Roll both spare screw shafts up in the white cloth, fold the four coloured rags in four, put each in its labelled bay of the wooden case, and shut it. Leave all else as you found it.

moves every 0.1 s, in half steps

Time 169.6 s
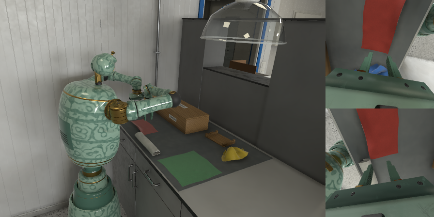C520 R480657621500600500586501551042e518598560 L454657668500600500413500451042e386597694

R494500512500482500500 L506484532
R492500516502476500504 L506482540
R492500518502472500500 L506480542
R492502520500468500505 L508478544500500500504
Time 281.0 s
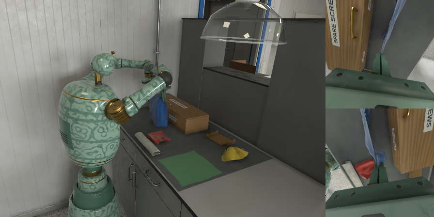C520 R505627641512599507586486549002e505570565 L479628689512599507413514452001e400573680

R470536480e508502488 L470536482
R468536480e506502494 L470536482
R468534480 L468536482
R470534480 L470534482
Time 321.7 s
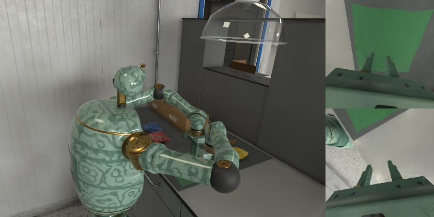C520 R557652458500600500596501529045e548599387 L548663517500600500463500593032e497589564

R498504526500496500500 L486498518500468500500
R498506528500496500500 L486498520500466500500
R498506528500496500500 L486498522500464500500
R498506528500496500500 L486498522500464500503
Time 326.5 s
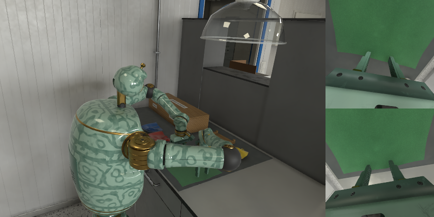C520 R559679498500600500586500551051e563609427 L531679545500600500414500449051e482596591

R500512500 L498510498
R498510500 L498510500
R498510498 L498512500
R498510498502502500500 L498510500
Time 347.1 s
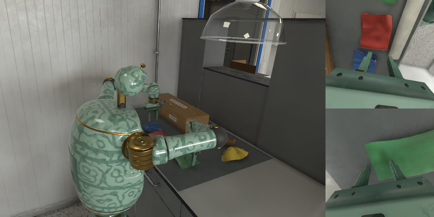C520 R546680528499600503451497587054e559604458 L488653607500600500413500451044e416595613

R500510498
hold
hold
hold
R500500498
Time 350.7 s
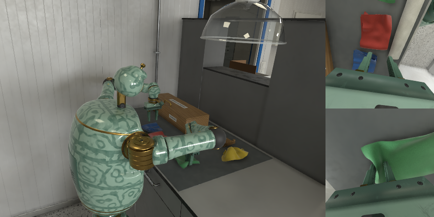C520 R545683530499600503451497587024e558606460 L488653607500600500413500451044e416595613

hold
hold
hold
R498506500498500502496
R496506502
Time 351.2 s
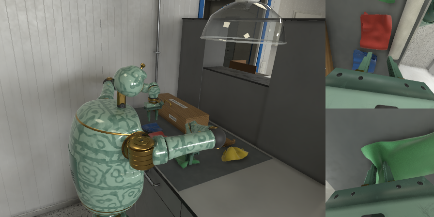C520 R545683530498600503451497587020e558606461 L488653607500600500413500451044e416595613

R496506502500500500494
R496506502
R498506502498498500496
hold
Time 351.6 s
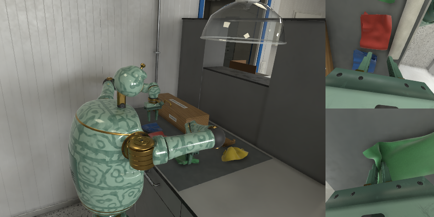C520 R544683531499600502451497587012e558606461 L488653607500600500413500451044e416595613

R496506502500500500494
R496506504
R496506502500500500495
R496506502500500502495
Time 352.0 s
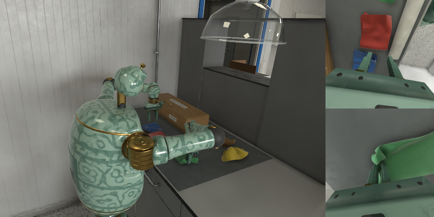C520 R544683531499600503451497587009e557606462 L488653607500600500413500451044e416595613

R496506502500500502495
R498506502
hold
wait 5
R498496502500500500500
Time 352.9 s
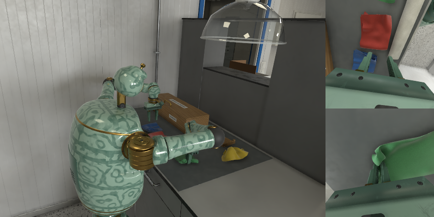C520 R544683532499600503451497587008e557606462 L488653607500600500413500451044e416595613

R496490504498500500500
R494482506
R492472508498500498500
R492468510
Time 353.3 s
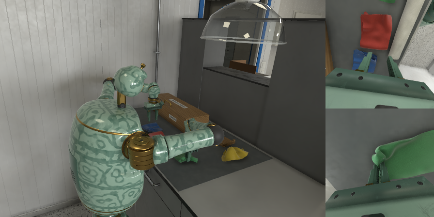C520 R543679533499600501451498587006e556604464 L488653607500600500413500451044e416595613

R492468514
R490468518498500500500
R488468518
R488470520498500498500
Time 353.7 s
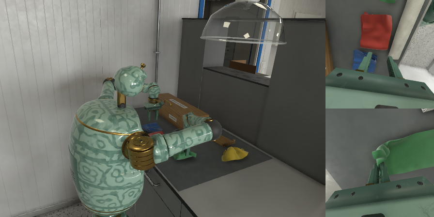C520 R541672537499600500451499587006e554600467 L488653607500600500413500451044e416595613

R488472522
R486476524
R484478524
R484480526
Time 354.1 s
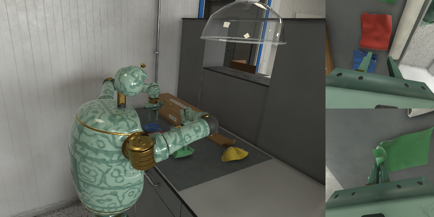C520 R538668541500600500451500587006e551597472 L488653607500600500413500451044e416595613

R484480528
R482482530
R482486530
R482490530
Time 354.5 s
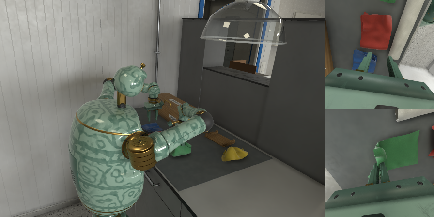C520 R535664547500600500451500587006e547596478 L488653607500600500413500451044e416595613

R482494530
R480500530500500498500
R480506530498500498500
R482512530
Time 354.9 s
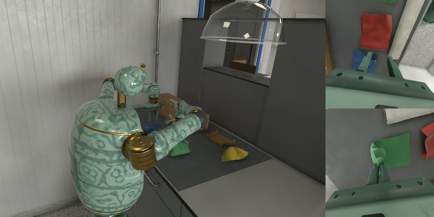C520 R530664555501600499451502587006e541596485 L488653607500600500413500451044e416595613

R482516530498500498500
R484518528
R484518528498500498500
R486518524
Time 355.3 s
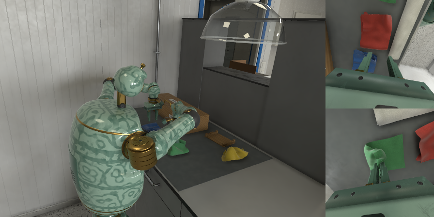C520 R528667560501600497451503587006e534600492 L488653607500600500413500451044e416595613

R486520522
R486524522
R488528520
R490526518e482534512
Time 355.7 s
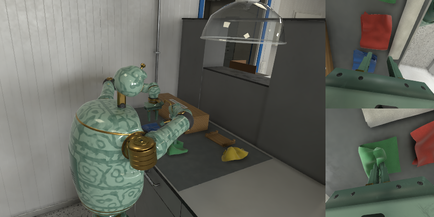C520 R524673566502600496451504587006e528605497 L488653607500600500413500451044e416595613

R492522514502498500500e492546508
R494516508e498550502
R496512504e498546500
Re498528500
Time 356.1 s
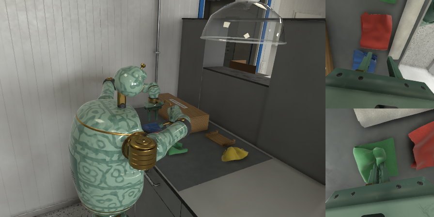C520 R523676568501600497451503587006e527615498 L488653607500600500413500451044e416595613

R498502500
hold
hold
hold
R500500500502502500500
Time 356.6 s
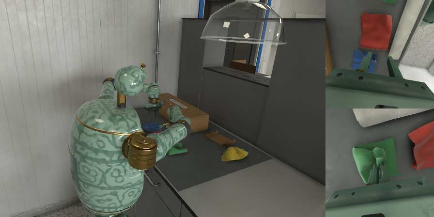C520 R523677568502600497451504587006e527616498 L488653607500600500413500451044e416595613

R498502500506502502500
R498506500510500506500
R500508498512500508500
R500508500512500508500
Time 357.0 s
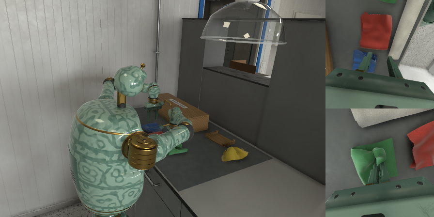C520 R523678568498600503451496587006e531618495 L488653607500600500413500451044e416595613

R498508500514500508500
R498506500514500508500
R500504500512500506500
R500504500508500504500
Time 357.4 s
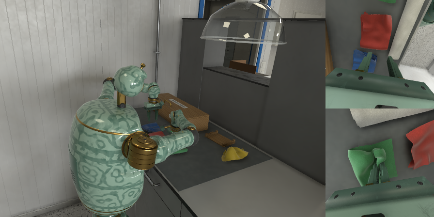C520 R523680569493599513452486587006e536622490 L488653607500600500413500451044e416595613

R498504500
R500502498502500502500
hold
R500502500
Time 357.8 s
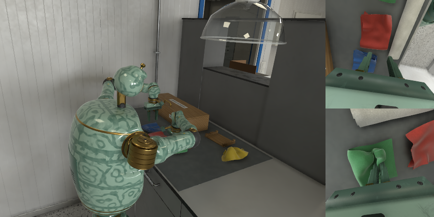C520 R523680569492599515452483586006e538623489 L488653607500600500413500451044e416595613

hold
R498500500
hold
R500500500500500500503
